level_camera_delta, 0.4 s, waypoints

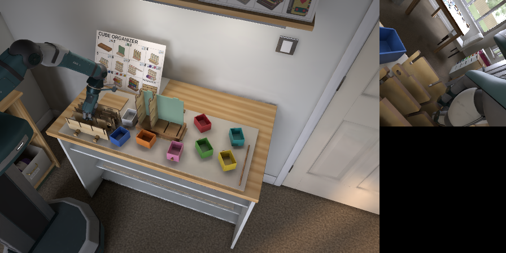R -457 1020 912, -19 98 7, -33 1 -94, 0, tips 15 39 124, 21 54 126, 5 54 125. Base. Camera 1108, 2 76 65, 100 -3 0

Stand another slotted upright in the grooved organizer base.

R501390500500499501499t501512496i499492497m500496498 B500500500
